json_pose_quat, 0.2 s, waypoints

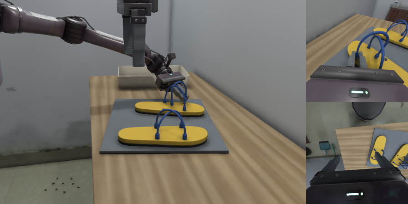R 463 -219 1122, 0 0 -100, 0 100 0, 110. L 718 179 875, 33 -83 -44, -93 -37 0, 10. Base. Camera 381 -739 1221, 21 91 -35, 97 -22 1
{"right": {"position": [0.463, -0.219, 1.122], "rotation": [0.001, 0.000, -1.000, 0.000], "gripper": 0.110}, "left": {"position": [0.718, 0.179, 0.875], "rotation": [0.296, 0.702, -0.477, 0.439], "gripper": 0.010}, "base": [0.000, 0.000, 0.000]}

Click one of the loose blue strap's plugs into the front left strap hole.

{"right": {"position": [0.462, -0.219, 1.122], "rotation": [0.001, 0.000, -1.000, -0.001]}, "left": {"position": [0.716, 0.179, 0.862], "rotation": [0.298, 0.702, -0.476, 0.438], "gripper": 0.000}}
